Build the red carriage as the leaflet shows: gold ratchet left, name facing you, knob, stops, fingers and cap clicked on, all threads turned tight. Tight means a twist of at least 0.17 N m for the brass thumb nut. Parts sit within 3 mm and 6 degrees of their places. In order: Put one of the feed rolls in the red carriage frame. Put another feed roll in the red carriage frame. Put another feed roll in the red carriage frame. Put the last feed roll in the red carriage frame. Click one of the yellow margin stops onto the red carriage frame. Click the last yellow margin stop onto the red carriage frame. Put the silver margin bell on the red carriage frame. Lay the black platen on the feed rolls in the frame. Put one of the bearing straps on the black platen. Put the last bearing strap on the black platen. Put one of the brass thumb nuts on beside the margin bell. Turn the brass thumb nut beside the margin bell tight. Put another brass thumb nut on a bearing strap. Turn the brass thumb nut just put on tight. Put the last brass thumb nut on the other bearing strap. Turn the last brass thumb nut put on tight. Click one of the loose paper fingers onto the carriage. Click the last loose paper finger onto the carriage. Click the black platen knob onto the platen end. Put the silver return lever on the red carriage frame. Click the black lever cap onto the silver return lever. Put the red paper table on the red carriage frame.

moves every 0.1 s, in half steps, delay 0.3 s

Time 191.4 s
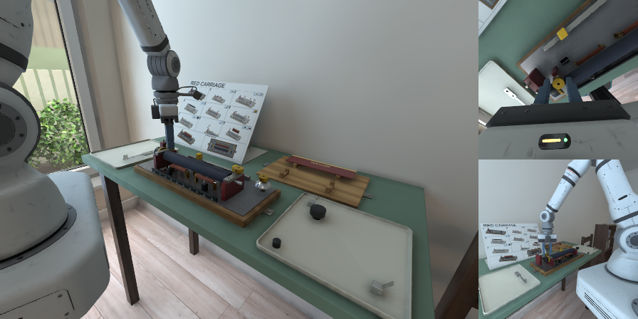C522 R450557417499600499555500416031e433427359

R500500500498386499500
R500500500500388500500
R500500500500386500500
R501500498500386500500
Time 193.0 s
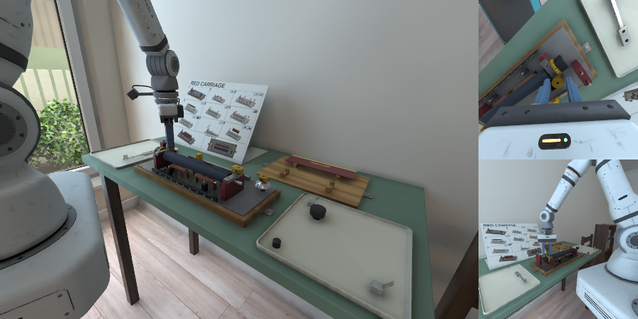C522 R450557417501600500446501584031e433427359

R500500500
hold
hold
hold
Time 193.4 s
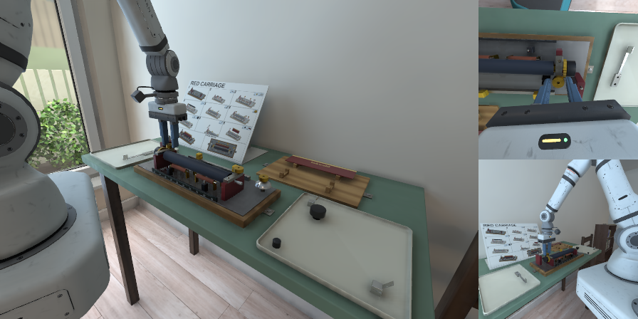C522 R450557417500600500412500547024e433427359

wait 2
R500500500500542500500
R500500500500586500500
R500500500500612500500
R500500500501614498500
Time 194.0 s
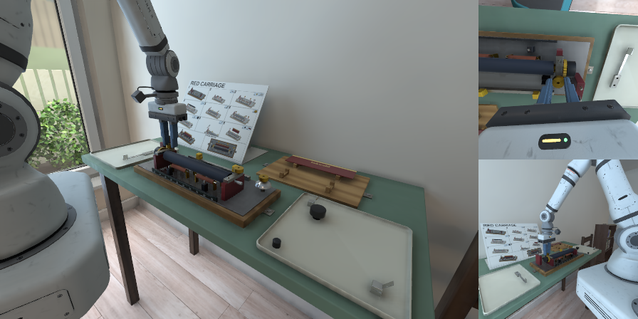C522 R450557417500600500412501548023e433427359

R500500500501614498500
R500498500500612500500
R500498500502612501500
R499498502502614501500
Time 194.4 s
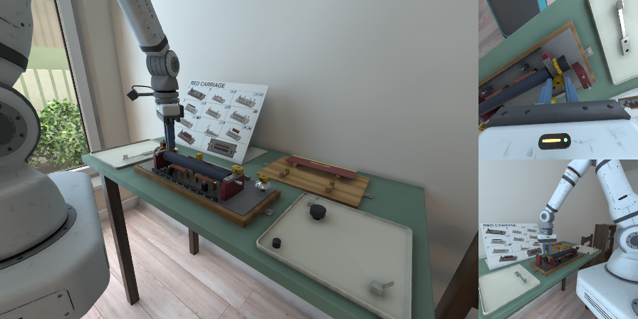C522 R451557417501600499469501595023e433427359

R499498502500614500500
R499498502500614500500
R500498503500614500500
R500498503503614500500
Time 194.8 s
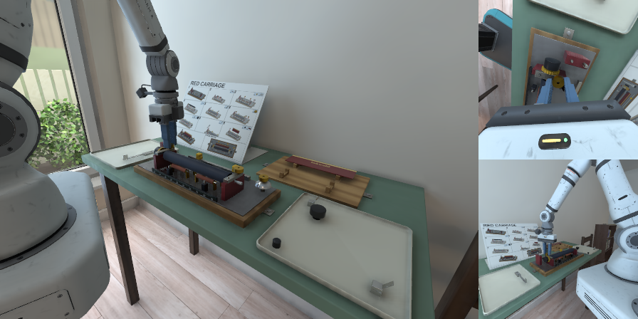C522 R451557417501600499545501589023e433427359

R500498503503612500500
R500498503501612498500
R500498503500614500500
R500498503500614500500
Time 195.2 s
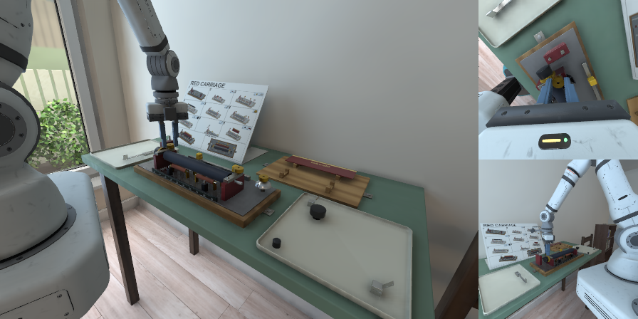C522 R450557417500600499595500531023e433427359

R500498503502614501500
R502498501503614500500
R502498501501614498500
R502498501501614498500
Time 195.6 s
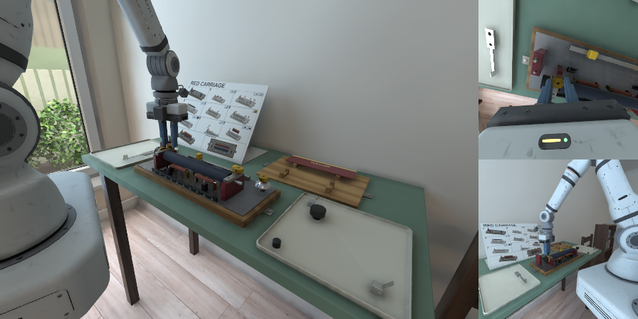C522 R450557417500600498589500455023e433427359

R502498501500614500500
R502498501500612500500
R502498501501612498500
R502498501501614498500
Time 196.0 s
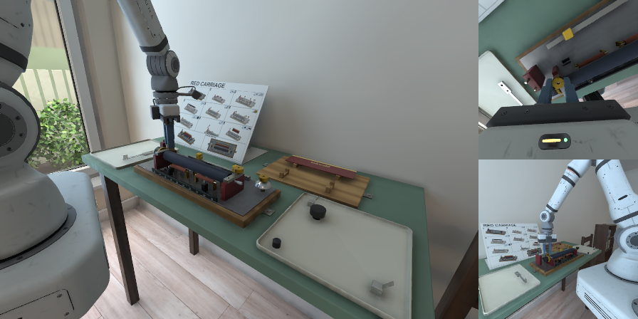C522 R450557417500600499531499405023e433427359

R502498501501614498500
R502498501503614500500
R502498501503614500500
R502498501501614498500
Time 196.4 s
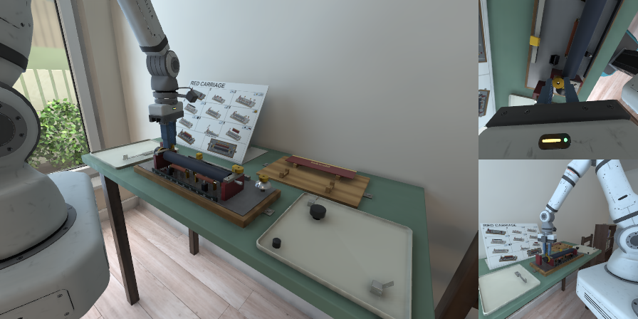C522 R450557417500600499455499411023e433427359

R502498501500612500500
R502498501500606500510
R502498501501570498509
R502498501501530498500
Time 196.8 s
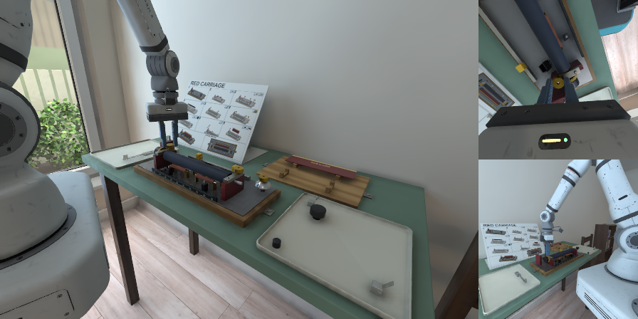C522 R450557417500600500403500478022e433427359

hold
hold
hold
hold
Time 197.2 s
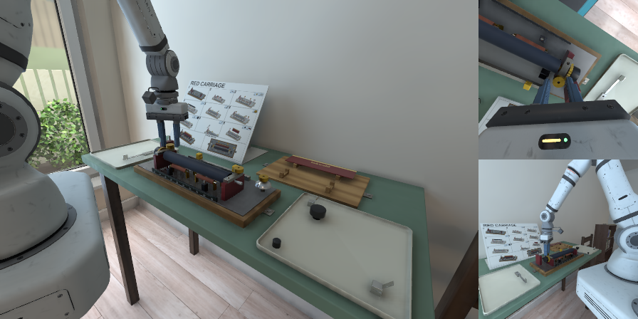C522 R450557417501600500400501509031e433427359

hold
R500500500500458500500
R500500500500416500500
R500500500499392502500
R498500499499392502500
R500500500500392500500
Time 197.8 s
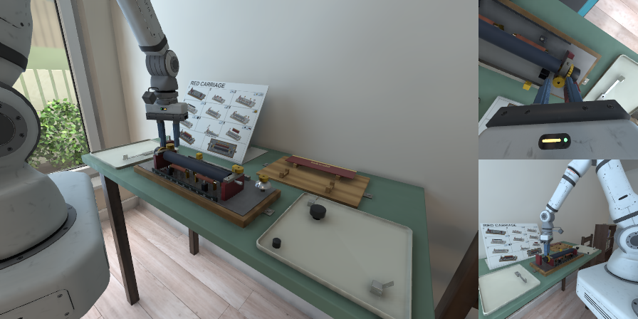C522 R450557417501600501400501491031e433427359

R500498500501390498500
R500498500500390500500
R498500499500390500500
R500500500500392500500
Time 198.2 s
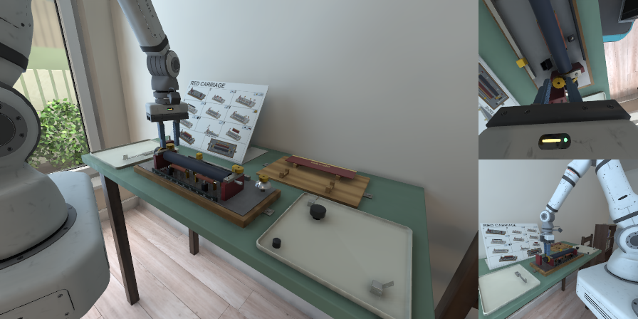C522 R450557417500600500433500426031e433427359

R501500498500392500500
R501500498498390499500
R500500500498390499500
R500498500500390500500
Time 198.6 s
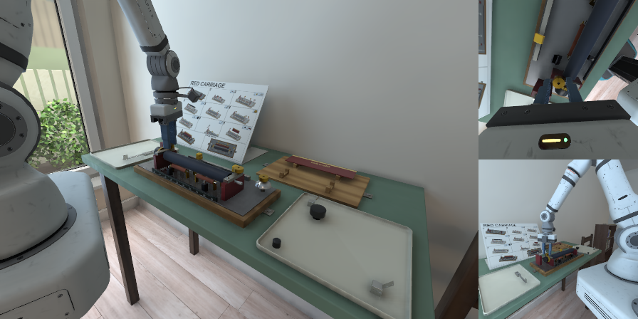C522 R450557417499600500502500400031e433427359

R500498500500392500500
R501500498500392500500
R500500500500398500481
R500500500500432500500
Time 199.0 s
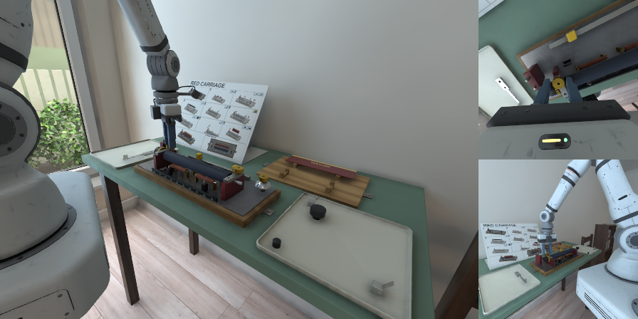C522 R450557417500600499571500429031e433427359

hold
hold
hold
hold
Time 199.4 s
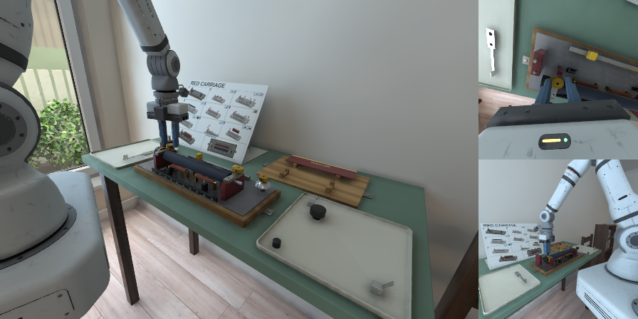C522 R450557417500600499598500479024e433427359

R501500498500540500500
R501500498500580500500
R501500498500604500500
R500500500500606500500
R500500500500604500500
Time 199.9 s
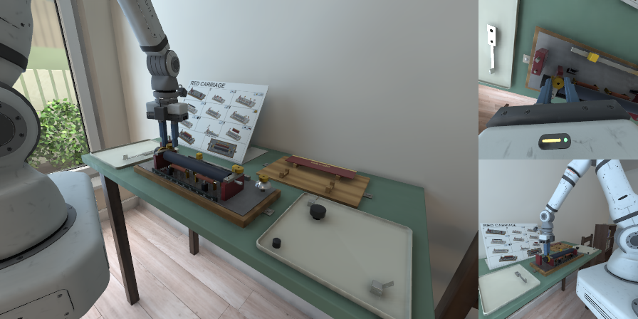C522 R450557417500600499593500464024e433427359

R500500500500604500500
R500500500500604500500
R500500500500604500500
R499500502500604500500
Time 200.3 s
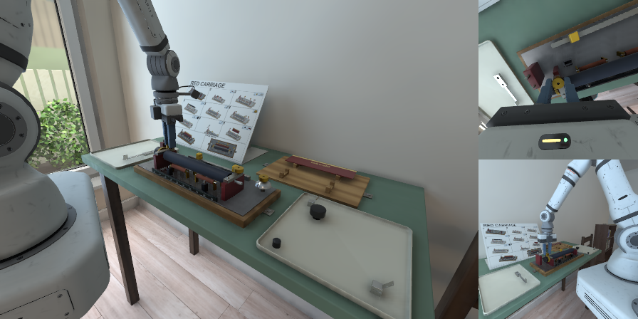C522 R450557417500600499547500412024e433427359

R499500502500604500500
R500500503500606500500
R500500503503606500500
R502500501503604500500
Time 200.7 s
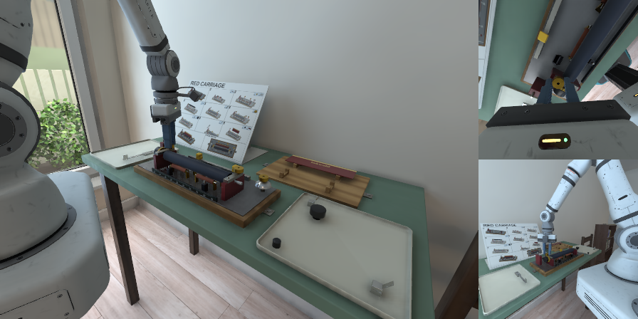C522 R450557417500600499477499403025e433427359

R500500503501598498500
R502500501500566500500
R502500501500530500500
hold
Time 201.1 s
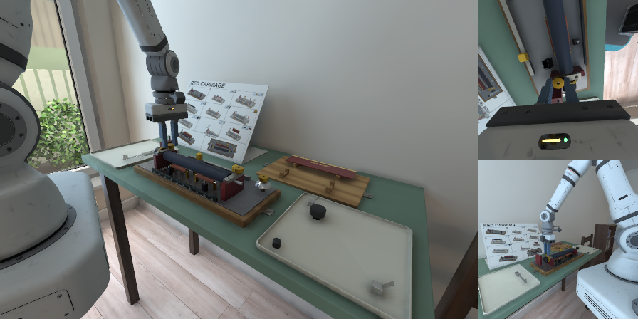C522 R450557417500600500420500441023e433427359

R502498501
hold
R502498501501514498500
R502498501501538498500
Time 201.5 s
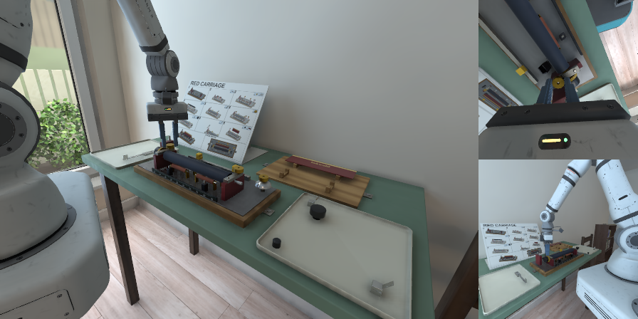C522 R450557417500600500409500458024e433427359

R502498501500544500500
R502500501500528500500
hold
hold
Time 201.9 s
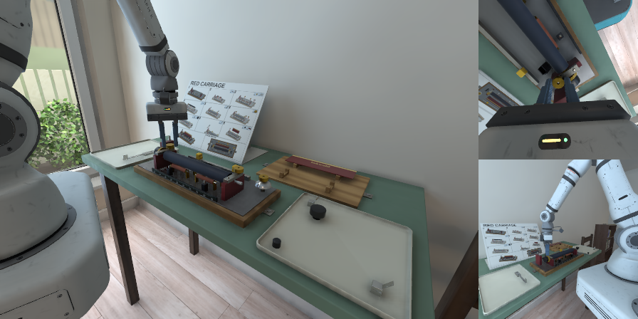C522 R450557417500600500404500473024e433427359

R502500501501524498500
R502500501501544498500
R502500501500538500500
R502500501500516500500
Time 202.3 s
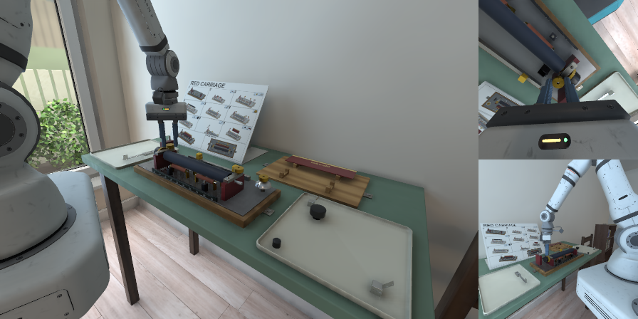C522 R450557417500600500402500481024e433427359

hold
hold
R502500501500500500510
R502500501500500500509
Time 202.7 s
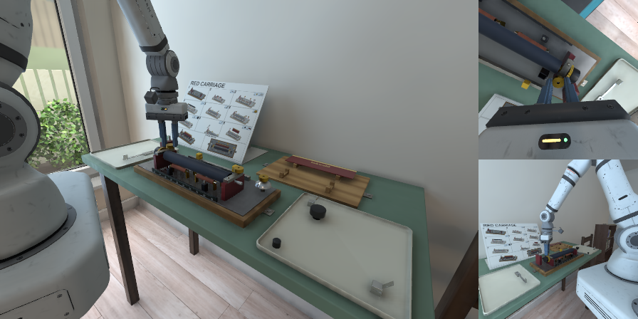C522 R450557417500600500400500502023e433427359

hold
hold
hold
hold
R501484498500498500500
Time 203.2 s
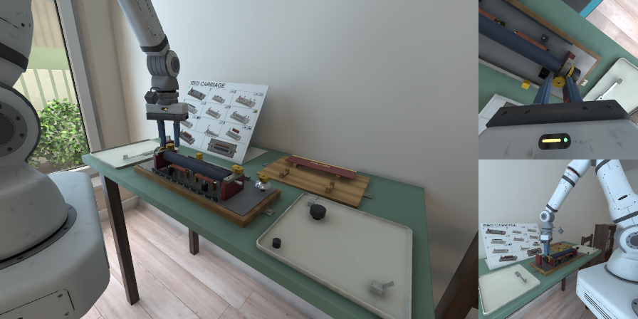C522 R450557417500600500400500502032e433427359

R508470496500496500500
R532468484501490498500
R558480471500482500500
R583488461500476500500
R597492456500472500497
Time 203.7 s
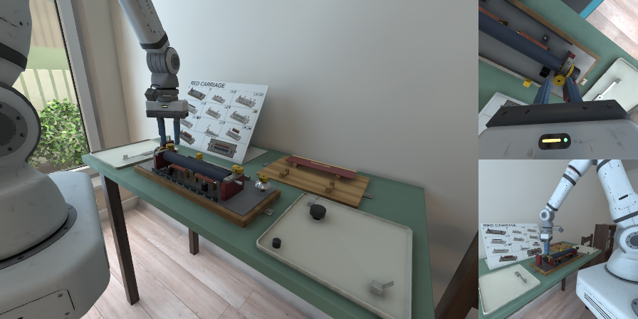C522 R451553417500600500400500500032e433425356

R602494452500470500500
R604496454498470499500
R604498454498470499500
R604498454498470499500
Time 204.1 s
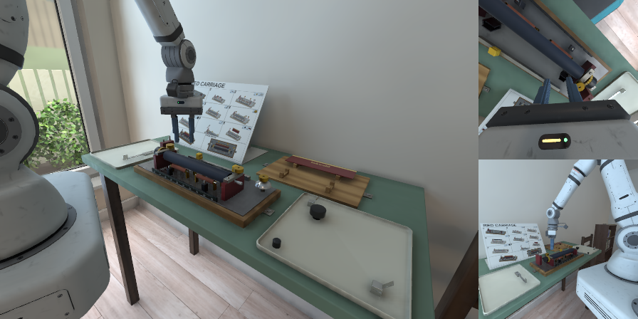C522 R468551409500600501401500483029e439425351

R605498452498470499500
R605500452498470499500
R602500452501468498500
R602502452501468498500
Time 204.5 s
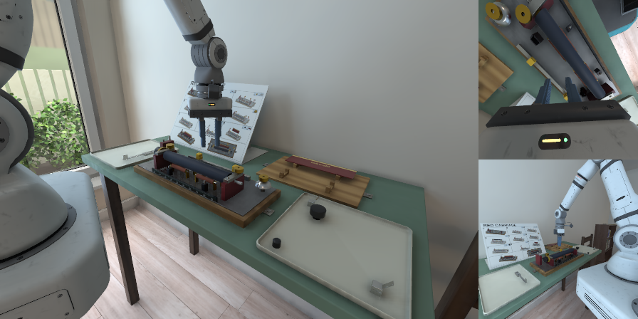C522 R489550400499600500407499463029e448426348

R604502454498470499500
R604506454498470499500
R604510454498470499500
R602512452500470500500
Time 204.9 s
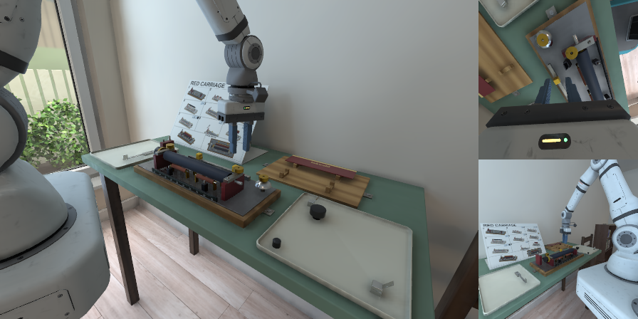C522 R509551390499600501417500444029e458429346

R602518452500470500500
R600526456500470497500
R590538458500470497500
R578546464498472499500
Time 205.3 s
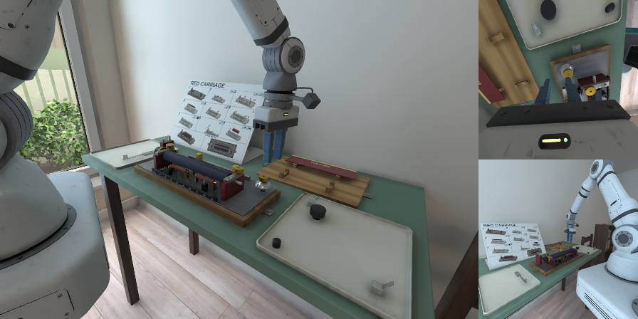C522 R530553380499600500430499428029e470435344

R554548476500478500500
R530542488500486500500
R508524496501492498500
R501510498
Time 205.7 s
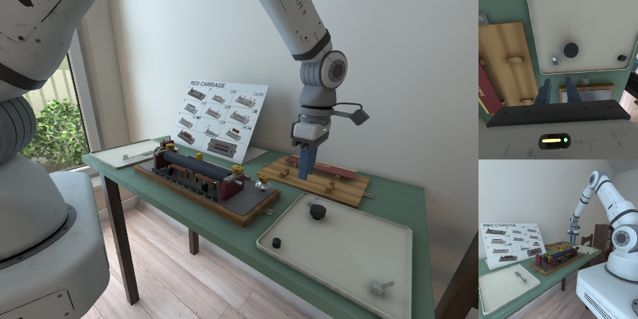C522 R547561372499600500446499416029e483443344

hold
hold
R499516502
R499534502
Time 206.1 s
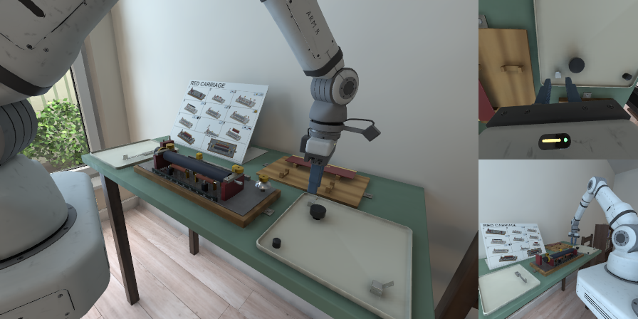C522 R550565371499600501451500413029e485445344

R499544502
R500540500
R498532499
R498528499
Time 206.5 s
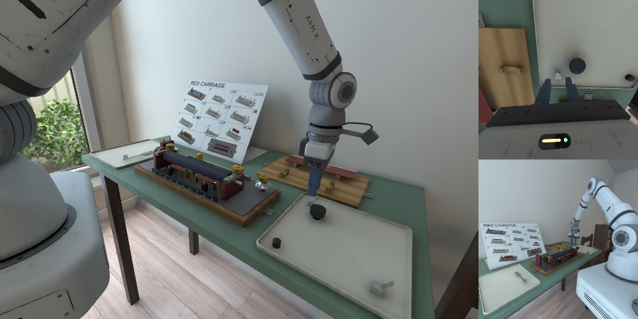C522 R549570371499600501450500413029e487447345

R500516500
hold
hold
R500500500498500499472
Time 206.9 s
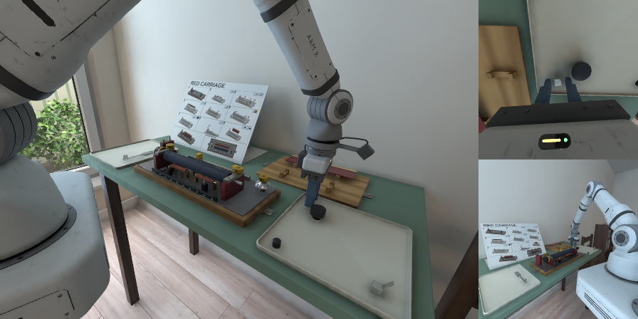C522 R549576371499600501450500413029e490450346

hold
hold
hold
hold
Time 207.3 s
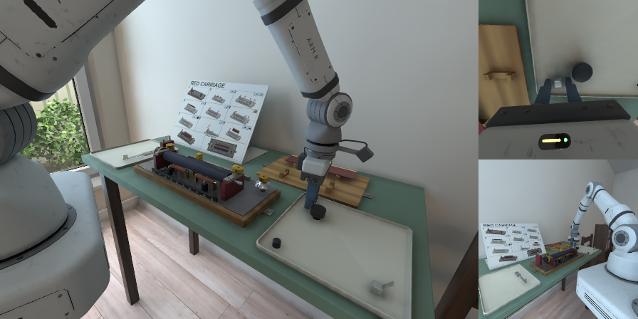C522 R549577371500600500450500413029e490450346

hold
hold
hold
R500480500500496500500
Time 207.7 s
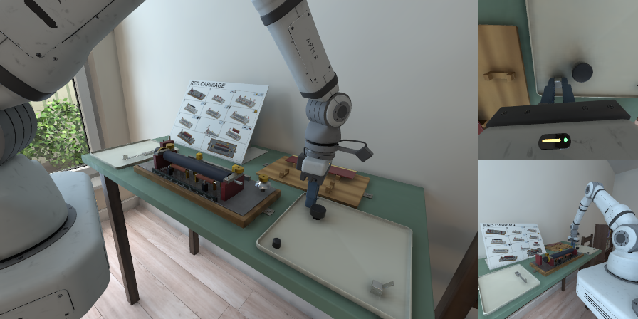C522 R549577371500600500450500413013e490450346

R497458500500488500500
R487430500500472500500
R472414501500458500500
R446412504499448502500
R424422504499444502500
R404444507499442502500
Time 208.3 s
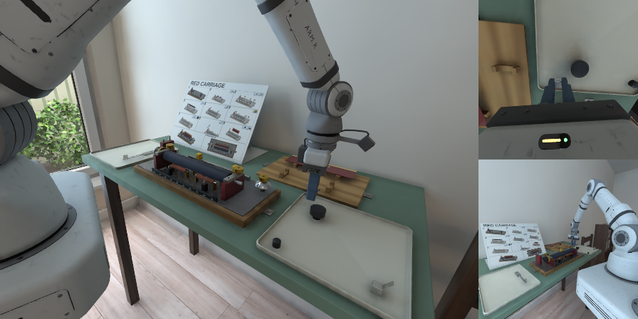C522 R548567371500600500462500407013e483443344

R394462507502440501500
R387480506502440501500
R384490507499442502500
R384498507499442502500
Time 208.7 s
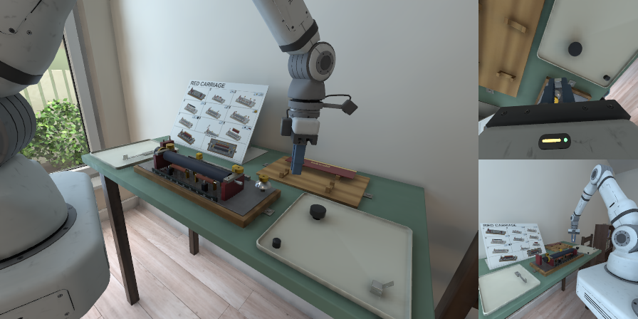C522 R532553373500600499500499400013e467432341

R385502508499442502500
R385508508500442500500
R388516507500442500500
R400530506500446503500
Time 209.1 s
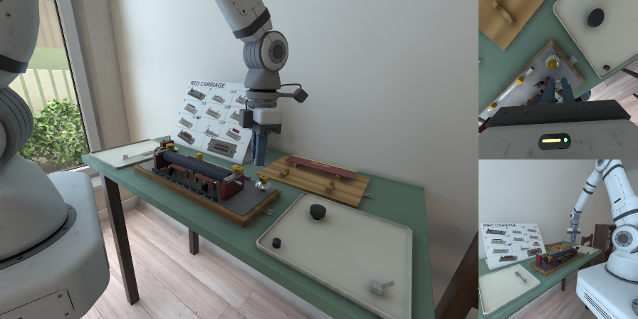C522 R509551374500600499540500409013e453425339

R418540505500452503500
R449544504500466503500
R476538502500480500500
R494524501500492500500
